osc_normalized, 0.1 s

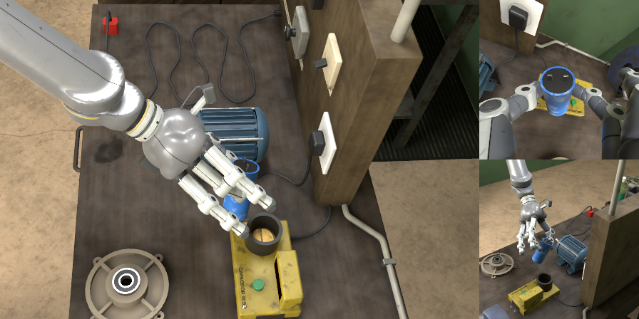R 282 -651 195, -18 -77 -61, -92 -8 38, 38, tips 0 -34 175, 30 95 176, 0 27 177, -30 95 176. Camera -198 -541 960, 56 -12 -82, -10 -99 8

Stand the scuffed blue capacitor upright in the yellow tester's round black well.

[-0.031, -0.052, -0.019, -0.058, -0.099, -0.042, 0.70, 0.000, 0.000, 0.000, 0.000, 0.000, 0.000, 0.000, 0.000, 0.000, 0.000, 0.000, 0.000]
